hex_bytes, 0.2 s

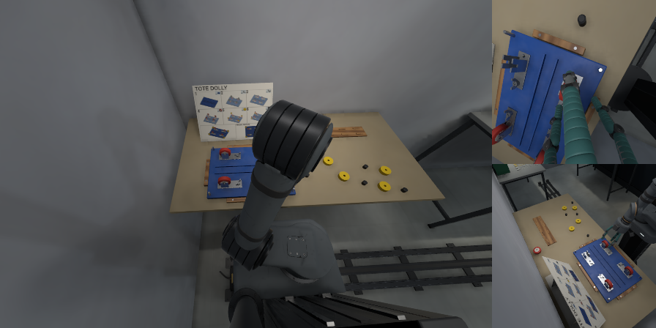R 149 657 355, 8 93 36, 92 8 -39, 80. Base. Camera 735, 0 83 56, 100 0 0

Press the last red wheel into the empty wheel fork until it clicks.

85B7EB7408008008005F8800800800
